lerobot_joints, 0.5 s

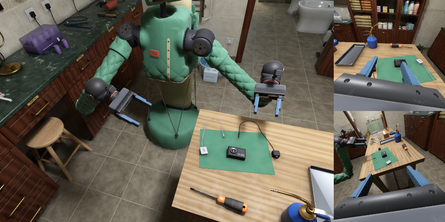R joints 60 17 -38 108 -95 70 -10, 729 136 178, 7 92 -38, 99 -10 -6, 93. L joints -1 47 45 135 -119 75 -1, 571 597 151, 95 -5 -29, -10 -98 -16, 65. Torso joints 452. Camera 1192 429 753, -64 -26 -73, -31 95 -7
{"right_j1.pos": 60.1, "right_j2.pos": 16.8, "right_j3.pos": -37.5, "right_j4.pos": 107.9, "right_j5.pos": -94.9, "right_j6.pos": 70.1, "right_j7.pos": -10.2, "right_grip.pos": 85, "left_j1.pos": -1.2, "left_j2.pos": 47.2, "left_j3.pos": 45.4, "left_j4.pos": 134.7, "left_j5.pos": -118.9, "left_j6.pos": 74.8, "left_j7.pos": -1.3, "left_grip.pos": 59, "t1.pos": 451.7}

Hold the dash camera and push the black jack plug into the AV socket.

{"right_j1.pos": 68.4, "right_j2.pos": 6.9, "right_j3.pos": -47.1, "right_j4.pos": 99.2, "right_j5.pos": -100.0, "right_j6.pos": 74.5, "right_j7.pos": -8.5, "right_grip.pos": 80, "left_j1.pos": -2.3, "left_j2.pos": 48.0, "left_j3.pos": 40.8, "left_j4.pos": 138.3, "left_j5.pos": -123.7, "left_j6.pos": 80.8, "left_j7.pos": 9.1, "left_grip.pos": 46, "t1.pos": 451.8}
